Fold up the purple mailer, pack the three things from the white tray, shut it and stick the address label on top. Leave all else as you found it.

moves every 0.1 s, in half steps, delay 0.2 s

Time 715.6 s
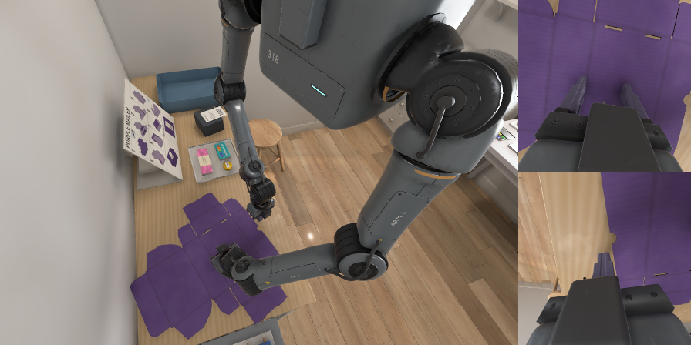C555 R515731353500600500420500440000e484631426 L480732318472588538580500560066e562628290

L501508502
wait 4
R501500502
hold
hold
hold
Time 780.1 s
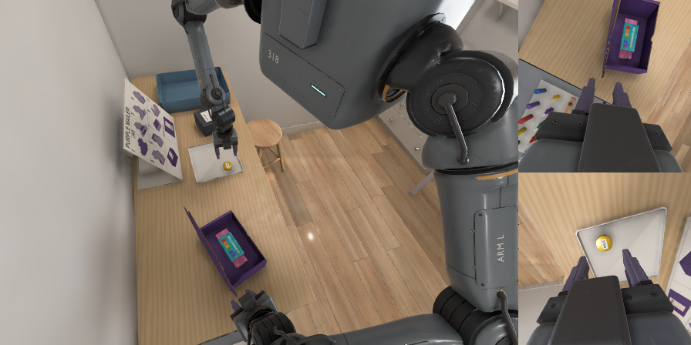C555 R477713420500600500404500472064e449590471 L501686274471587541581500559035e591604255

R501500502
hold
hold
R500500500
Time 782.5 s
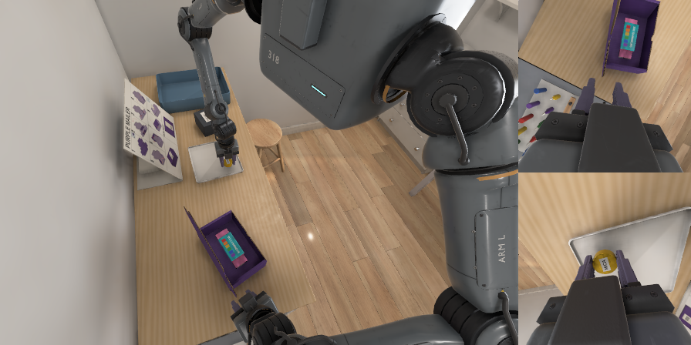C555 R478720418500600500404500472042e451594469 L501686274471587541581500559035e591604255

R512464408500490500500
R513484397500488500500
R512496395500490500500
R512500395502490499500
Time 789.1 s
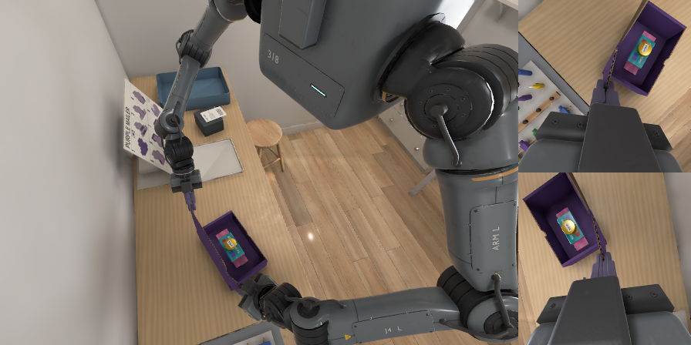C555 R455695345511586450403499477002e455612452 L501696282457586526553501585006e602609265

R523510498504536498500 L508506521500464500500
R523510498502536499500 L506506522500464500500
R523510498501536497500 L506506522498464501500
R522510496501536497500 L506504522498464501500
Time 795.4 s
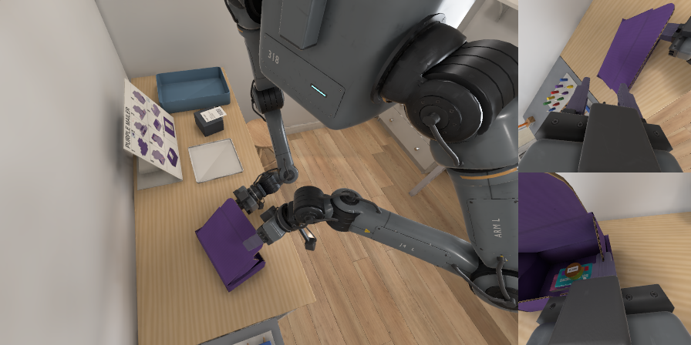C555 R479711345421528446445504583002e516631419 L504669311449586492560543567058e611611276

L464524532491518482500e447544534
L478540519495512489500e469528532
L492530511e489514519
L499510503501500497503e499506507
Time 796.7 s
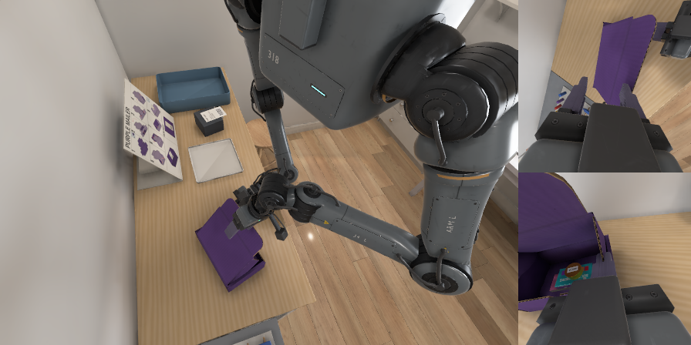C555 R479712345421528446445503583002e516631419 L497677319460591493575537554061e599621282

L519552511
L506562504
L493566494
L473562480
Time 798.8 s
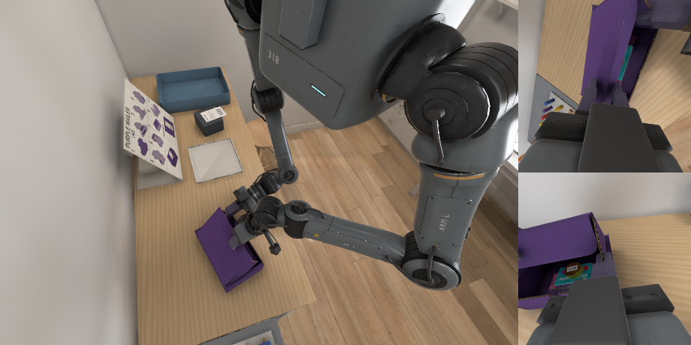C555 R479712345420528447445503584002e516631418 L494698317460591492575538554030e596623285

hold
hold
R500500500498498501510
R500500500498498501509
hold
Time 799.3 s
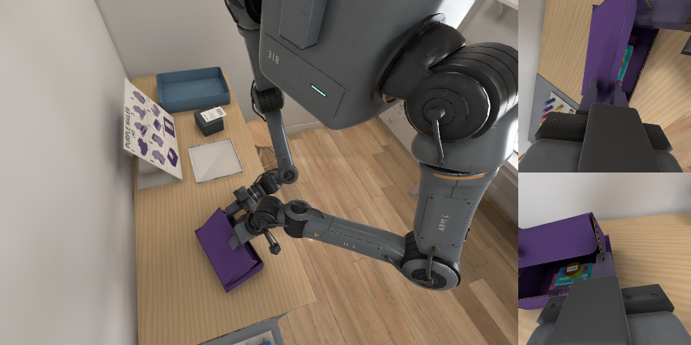C555 R479712345420528447445503584002e516631418 L494698317460591492575538554028e596623285

hold
R514496511e515496517
R542488529503500501500e539488530
R546484542504500500500e538484548
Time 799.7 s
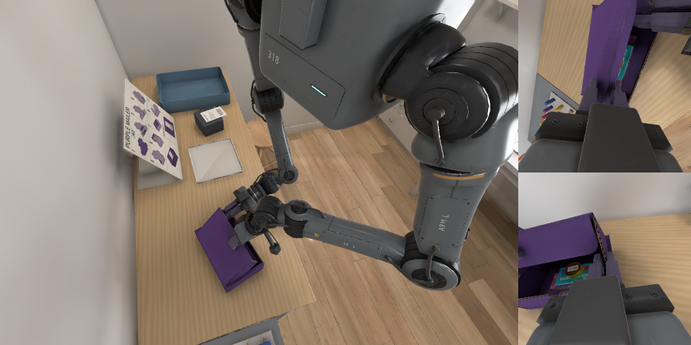C555 R480711346420527446445503583011e518631420 L494698317460591492575538554028e596623285

R522480543505500497500e514486567
R497482537505502496500 L502506504500502500500
R495490518
hold
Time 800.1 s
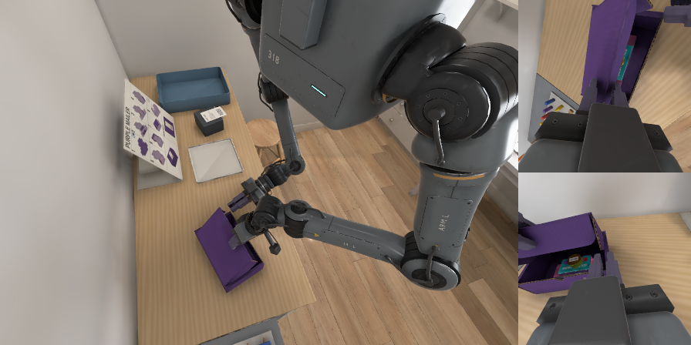C555 R486708354421530447445501583011e522628429 L494699317460591492575538554028e596623285

hold
R500500500
L500500500500500500500
hold
hold
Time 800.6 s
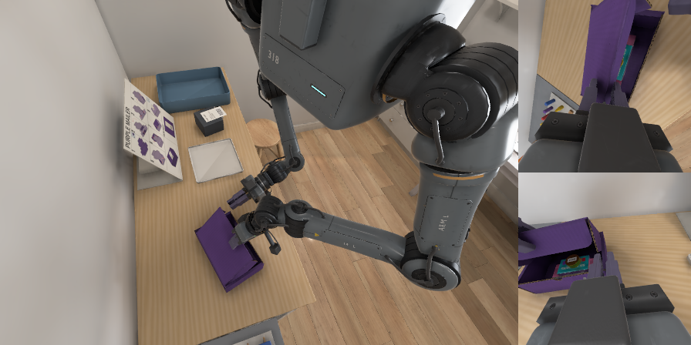C555 R486707355421531448445501584011e521627433 L495699317459591492575538553028e596623285

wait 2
R488486526506500493500 L508522507497502504500
R477474549508500489500 L518544514495504509500
R483482543506498493500 L524560518495504509500
L526560517494502507518
L519540508
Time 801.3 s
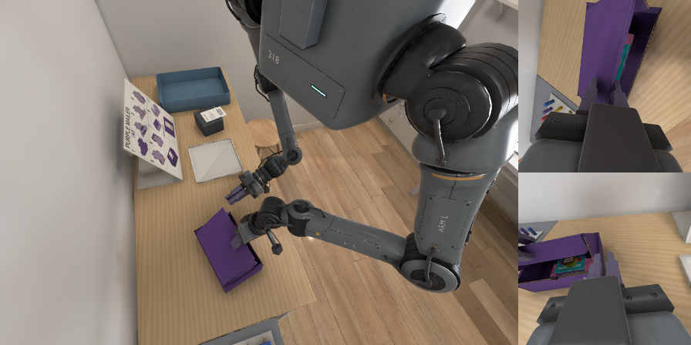C555 R483704360422536449446501584011e517626443 L496703318456590491575542552028e596623284

R500500500
hold
R500500500
hold
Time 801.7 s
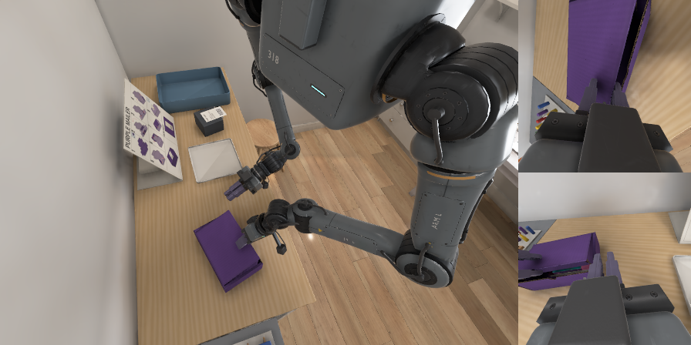C555 R482703362423537448445501583011e516625445 L499711321453587489574546550029e595624287

R498500501503500501500 L500500500502500499500
R496496515513494505500 L502504504510500489500
R492492530522486509503 L507510506518500476500
R487492537526482512500 L508516507519500469500
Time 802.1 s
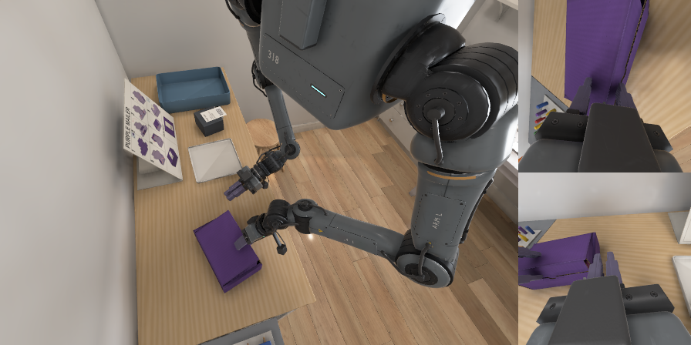C555 R482703362423538449444499583011e515625447 L500711321454589491574544551047e596624287

R488492536527482511504 L507520506520500468500
R490492536528482513500 L504520503523500469500
R488490536527482514505 L503518501521500470500
R488490536526484512500 L502514499519500469500
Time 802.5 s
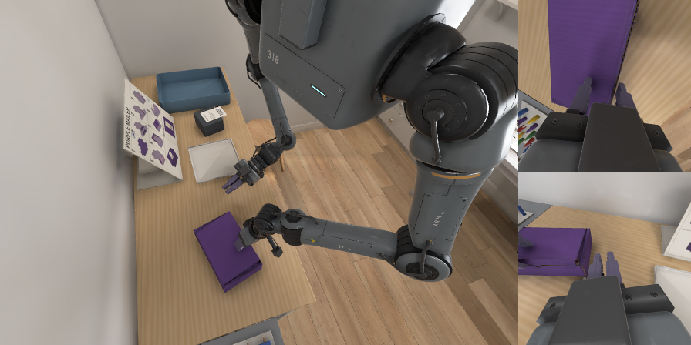C555 R480701370426542447435478573013e508621456 L501714322475597504581519555046e593627294

R488492536526484512500 L502508499518500474483
R489492534527482514500 L502490495517502494500
R489492534528482513500e464482526 L502474490516502515466
R492492535527484511503e464482526 L502464486516500524500
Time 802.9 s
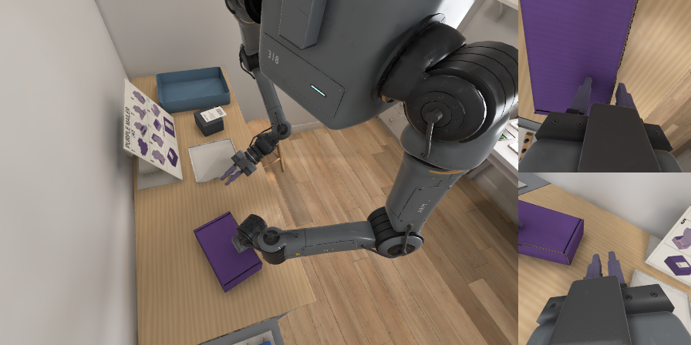C555 R477699378429546446430457557016e501617464 L501716322493598518583495556046e586631305

R488492536526484512504 L500460482515500526474
R488492536527482514500 L502460471512500525500
R490492536528482513500 L507462450509500524500
R489492534526484512500 L514468431505500520500
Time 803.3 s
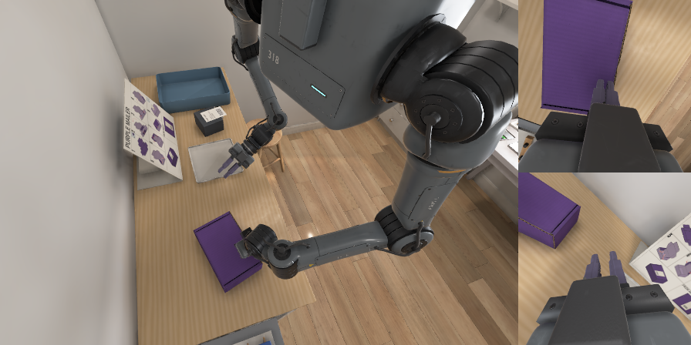C555 R475698386432550447428441536020e494613470 L502708318476593529583504556000e596629303

R489492534526484512500 L520474420500500513500
R490492536528482513500 L520478415496500511500e525482468
R489492534526484512503 L518478421496502511500
R492494521514490507500 L511488453
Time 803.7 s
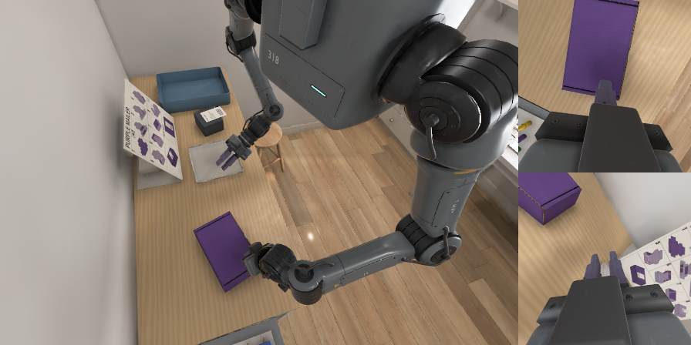C555 R473696394434555449431429513020e488608474 L505701303464588531582514556000e603624296

L503496483
R498500501501500502500
hold
hold
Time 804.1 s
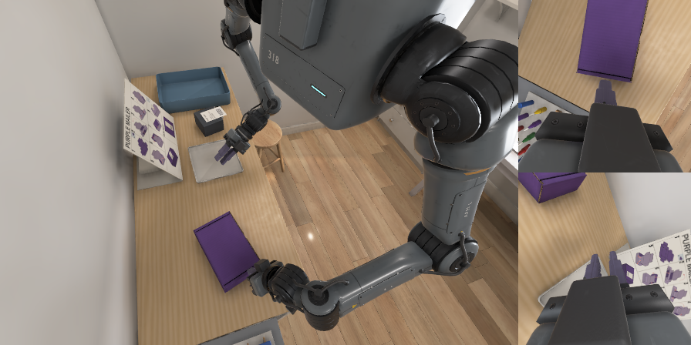C555 R472695398434557450434425502021e487606476 L507699294461587530582517555000e605623293

R500500500
hold
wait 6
B499500496
B496499484
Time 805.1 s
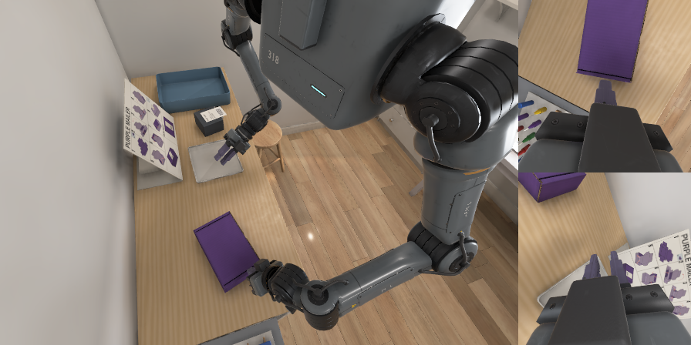C555 R472695398434556450434425502023e487606476 L507699294461587530582517555000e605623293

L500502500 B492499467
L499502503 B488498452
B485498441
B484498436
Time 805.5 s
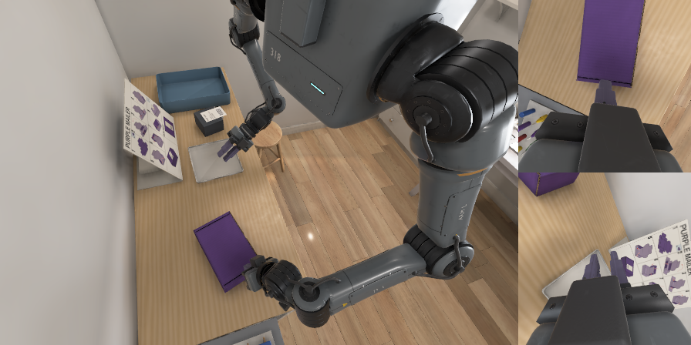C555 R477695406430556456435425508023e499606483 L502699300464587533586517547000e599623290

B484498436
B485498442
B488499452
B492499467
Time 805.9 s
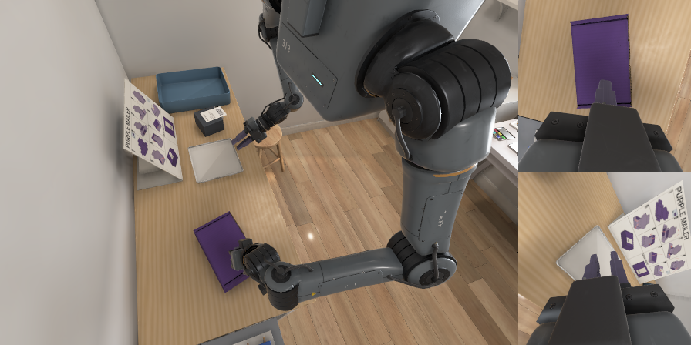C555 R488695421423556469437425519023e520606491 L495699312471587539593517532000e591623286

B496500484
hold
hold
hold
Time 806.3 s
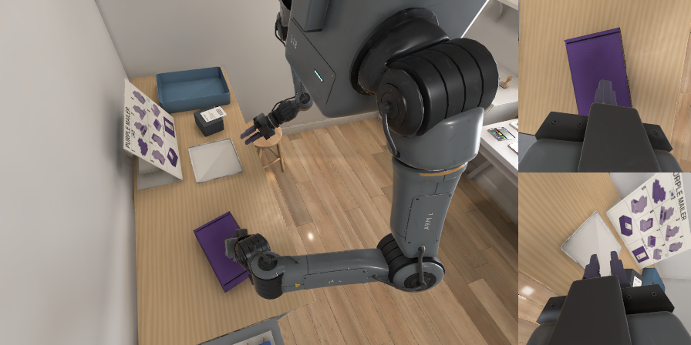C555 R495695427421556476439425524023e536606496 L493699318474587541596517524000e584623284

hold
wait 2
R500498500 L500498500
Re498506505 Le501510497
Re496512511 Le502520495
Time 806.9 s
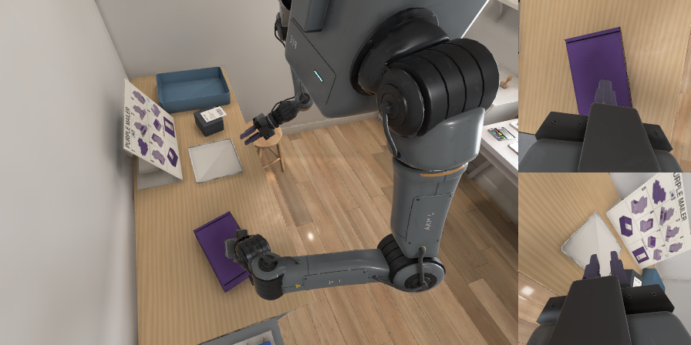C555 R495695427421556476439425524023e535606496 L493699318474587541596517524000e584623284

Re495516513 Le503526492
Re496518515 Le500528491
Re495520513 Le500530491
Re495518513 Le499528489
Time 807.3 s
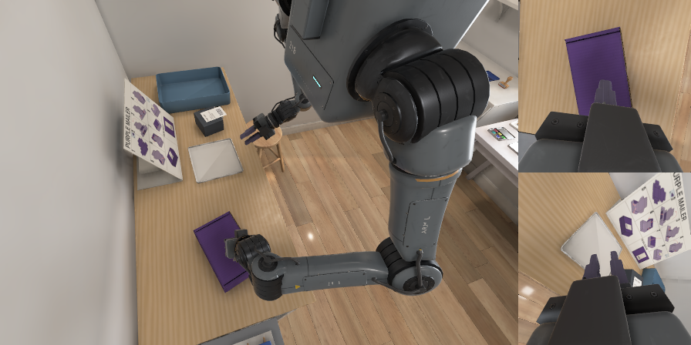C555 R495695427421556476439425524023e535609498 L493699318474587541596517524000e585628282

R500500500e498516510 Le498524492
R500502500e499512507 L500502500e497518495
Re499508503 Le498510496
hold
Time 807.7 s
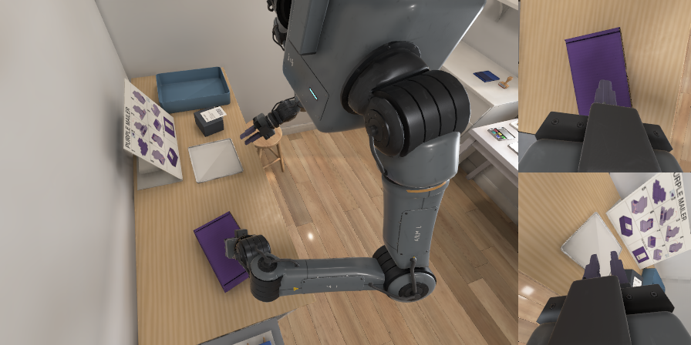C555 R495695427421556476439425524023e534612500 L493699318474587541595517524000e585632281

hold
hold
R499502507 L497500499
R488508541505492502500e495472522 L494502492501494497500
R478514579510484506500e478450537 L490502487501490497500
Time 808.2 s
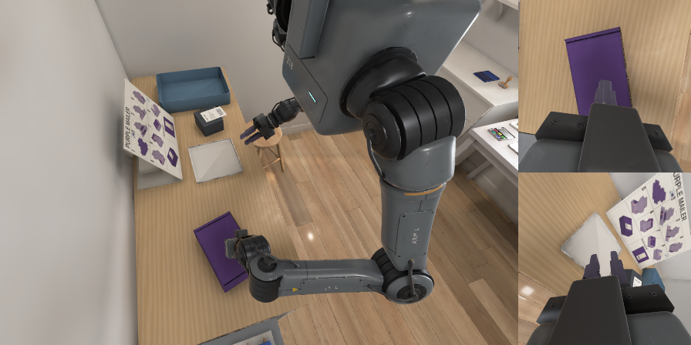C555 R495695427421556476439425524023e534613501 L493699318474587541596517524000e584634280

R474518599511480508500 L487504486501488497500
R474518599512482506500 L488504484500488496500
R473518597512482506500 L489504481500488496500
R473518597512482507500 L487504482500486496500
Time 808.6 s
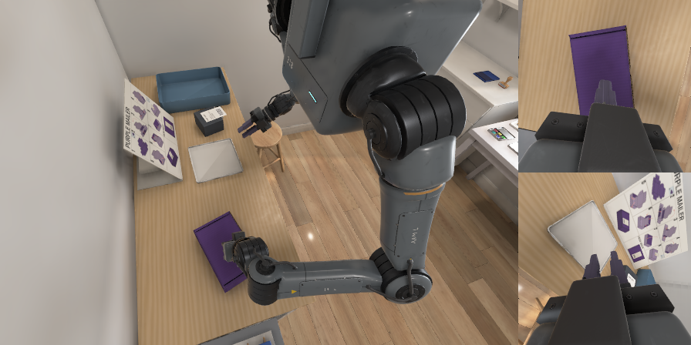C555 R491698442421555471440421513023e529605507 L491699316473587540594515530000e583634280

R474518599512482507500 L487504482500486496500
R475518596512482506503 L487502482501488497500
R473518597512482506500 L487504482501488497500
R471518598512482507500 L487504482500488496500
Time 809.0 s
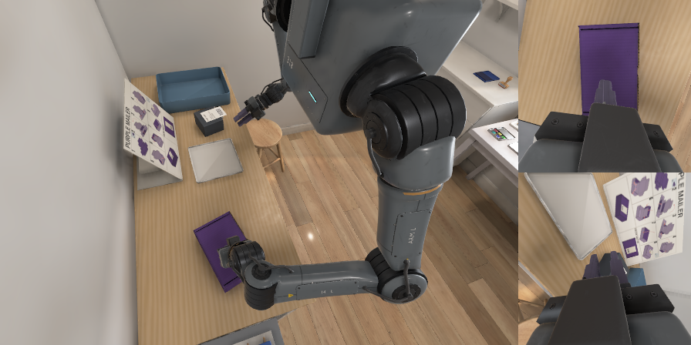C555 R485702463423553465444417498023e522597511 L488700312472588538591512540000e581634280

R473518597511482508500 L487504482500488496500
R475518596510482506500 L489504481500486496500
R475520596512482506500 L490504483500488496500
R475518592512484506500 L489502485501490497500
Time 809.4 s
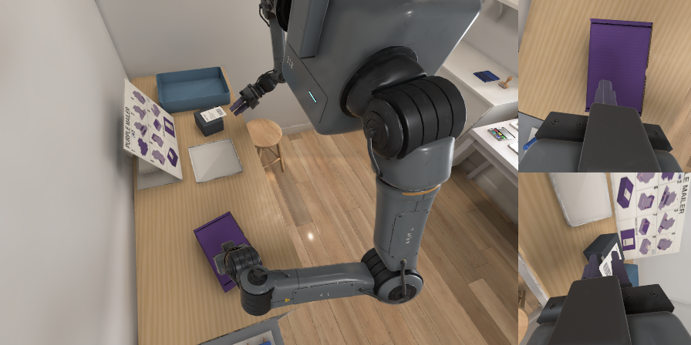C555 R479706485426552459450415483026e520596512 L485701307471589535587509548000e579635280

R485510553508490503500 L493502490499492498500
R497504517
L500500500500500500500
R500500500
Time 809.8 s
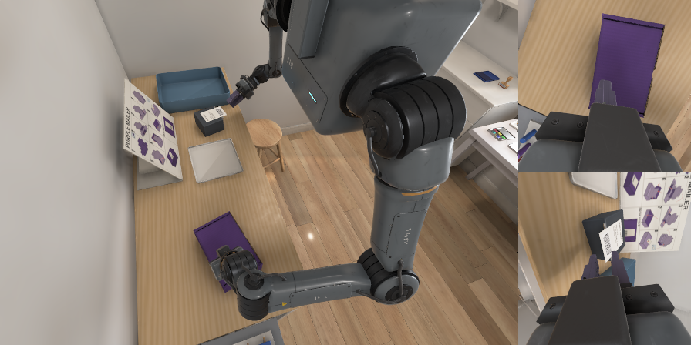C555 R474709503429553453455415471026e522602509 L483702304471590533583507555000e578635280

hold
hold
R479520488494500512497
R458540476488498521496
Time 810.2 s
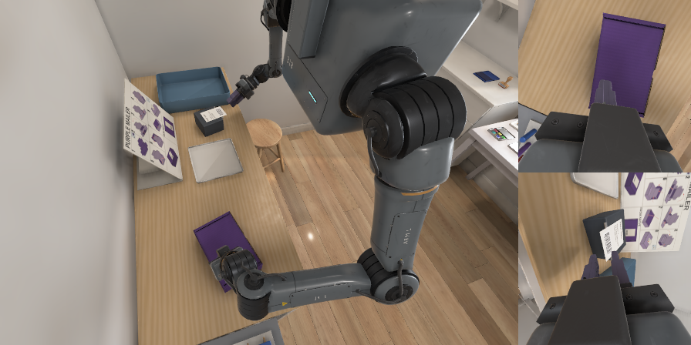C555 R474709503429553454455415471026e522601509 L483702304471590533583507555000e578635280

R462538467488500517500
R471520476
R473504489
R477496493502500499478
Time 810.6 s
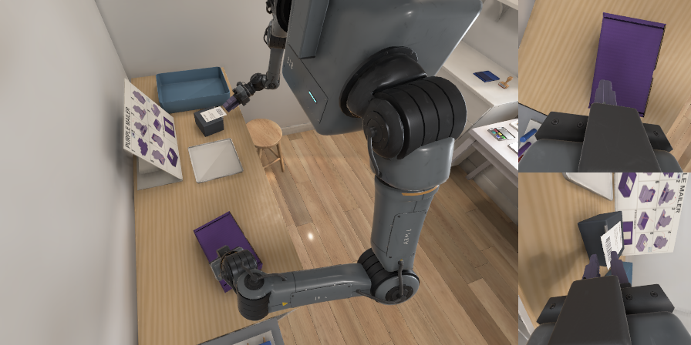C555 R468715498424542450465409477022e527619497 L483702304471590533583507555000e578635280

R487494491
R494488492
R495494494
hold
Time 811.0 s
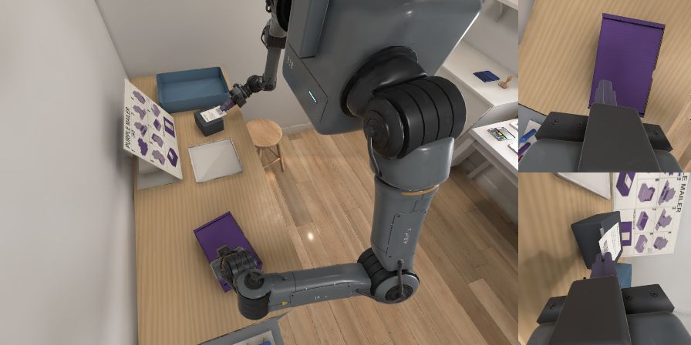C555 R464714496424542451465409477003e524617499 L483702305471590533583507555000e578635280

R498506496
hold
hold
R502486499
R508458503
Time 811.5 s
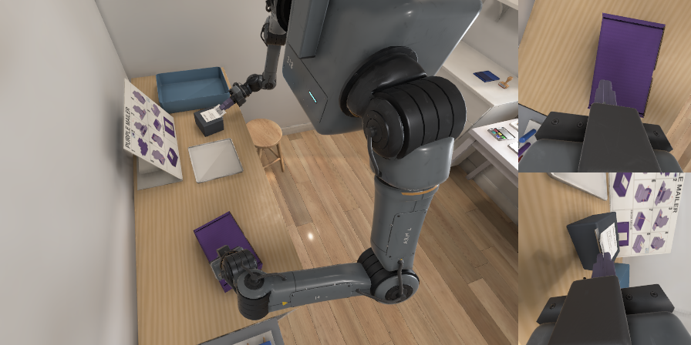C555 R463713496424541451465409477000e524615500 L483702304471590533583507555000e578635280

R515438504
R517434503
R516444477
R514462445
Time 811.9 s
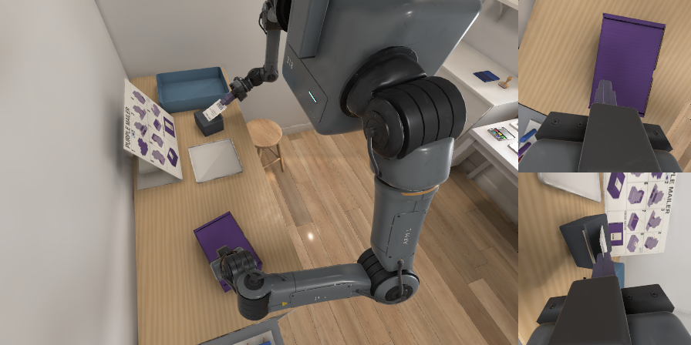C555 R465703497424542451465409477000e521604507 L483702304471590533583507555000e578635280

R513482419
R512496404
R513500397
R512502395
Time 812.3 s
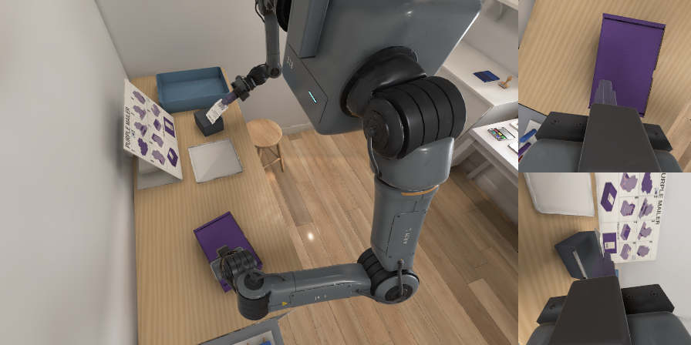C555 R468696483424543451465409477000e516593513 L483702304471590533583507555000e578635280

R512502395
R513500397
R513500397
R512502395
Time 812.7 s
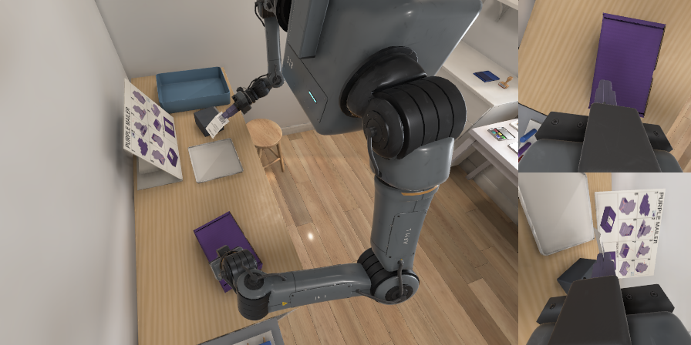C555 R471696457424542451465409477000e517596512 L483702304471590533583507555000e578635280

R513502397
R513500397
R513500397
R512502395
